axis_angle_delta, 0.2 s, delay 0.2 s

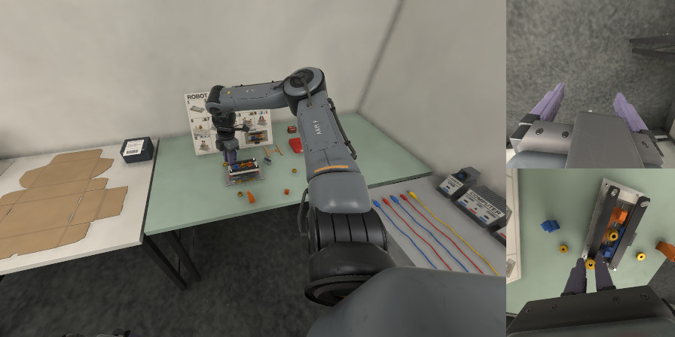R 339 -699 891, 0 0 -100, -73 68 0, 20. L 487 -49 775, 0 0 -100, 0 -100 0, 94. Base. Head -84 44. Camera 169 -82 1447, 8 -72 -69, -99 -10 0

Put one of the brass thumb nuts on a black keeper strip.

right position: 0.0 0.0 -0.1; rotation: 0.00 0.00 -1.00 52.9; gripper: 0.0
left position: 0.0 0.0 0.0
